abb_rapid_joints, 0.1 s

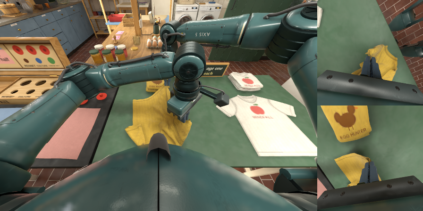R joints 106 14 -108 75 -71 80 58, 522 -41 141, 0 1 -100, -1 -100 -1, 2. L joints 80 2 -75 107 84 -99 -32, 313 -90 148, 0 -13 -99, -72 69 -9, 4. Torso joints 360. Base. Head 0 50. Camera 106 0 463, 64 0 -77, 0 -100 0
T_ROB_R: MoveAbsJ [105.7,13.5,-108.2,75.1,-71.3,80.1,57.9], vmax, fine, tool0;
T_ROB_R: g_MoveTo 2.4;
T_ROB_L: MoveAbsJ [80.5,2.3,-74.7,106.8,83.5,-99.5,-32.1], vmax, fine, tool0;
T_ROB_L: g_MoveTo 3.6;
Set_torso [360.0];
Set_base [0.0,0.0,0.0];
Set_head [0.0,50.0];

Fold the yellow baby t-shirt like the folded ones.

T_ROB_R: MoveAbsJ [105.6,13.7,-108.3,75.3,-71.4,80.0,57.9], vmax, fine, tool0;
T_ROB_R: g_MoveTo 4.0;
T_ROB_L: MoveAbsJ [80.2,2.4,-74.8,106.8,83.2,-99.2,-32.5], vmax, fine, tool0;
T_ROB_L: g_MoveTo 0.0;
Set_base [-0.2,-0.2,0.0];
